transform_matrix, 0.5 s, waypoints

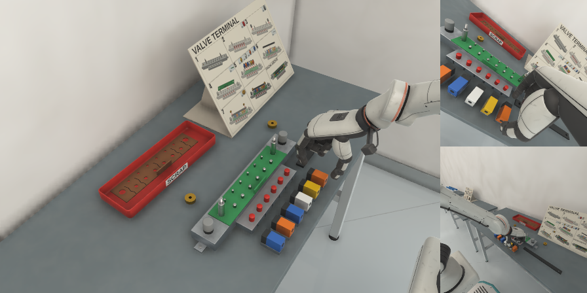R 479 -150 892, 1 -1 -100, 100 -7 1, 42, tips 21 23 177, 22 110 178, 9 62 105, -14 57 94, -30 55 84. Base. Camera 306 631 1695, 38 -61 -69, -86 -51 -1
matrix: 0.068 0.998 0.008 0.479 0.998 -0.068 -0.009 -0.150 -0.009 0.009 -1.000 0.892; gripper: 0.042; thumb: 0.021 0.023 0.177; index: 0.022 0.110 0.178; middle: 0.009 0.062 0.105; ring: -0.014 0.057 0.094; little: -0.030 0.055 0.084
base: 0.000 0.000 0.000

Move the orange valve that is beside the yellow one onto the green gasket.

matrix: 0.068 0.998 0.000 0.478 0.998 -0.068 -0.005 -0.149 -0.005 0.000 -1.000 0.874; gripper: 0.043; thumb: 0.022 0.022 0.177; index: 0.022 0.111 0.178; ring: -0.014 0.058 0.093
